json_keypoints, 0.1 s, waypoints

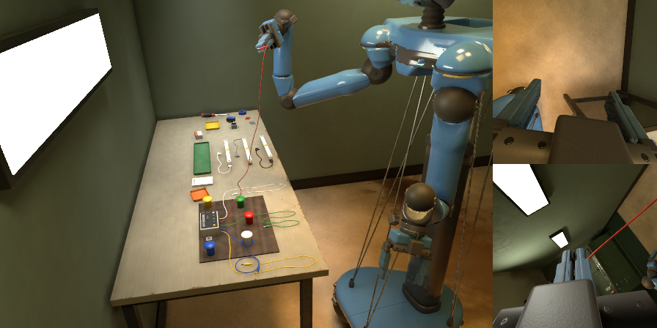R 525 -235 1456, 62 73 -28, -39 -3 -92, 7. L 339 431 939, 31 27 -91, 93 -27 24, 94. Base. Camera 856 1098 1706, -16 -87 -46, -97 22 -7
{"right": {"points": [451.0, -323.5, 1490.2, 530.3, -235.0, 1468.7, 519.6, -235.7, 1443.6]}, "left": {"points": [301.0, 398.9, 1048.2, 391.9, 415.6, 952.7, 285.6, 445.9, 924.8]}, "base": [0.0, 0.0, 0.000]}

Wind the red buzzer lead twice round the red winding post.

{"right": {"points": [457.3, -247.9, 1510.7, 528.5, -153.4, 1488.3, 520.6, -153.9, 1470.0]}, "left": {"points": [301.9, 399.3, 1048.7, 392.8, 416.0, 953.1, 286.4, 446.2, 925.3]}, "base": [-0.3, 0.6, 0.000]}
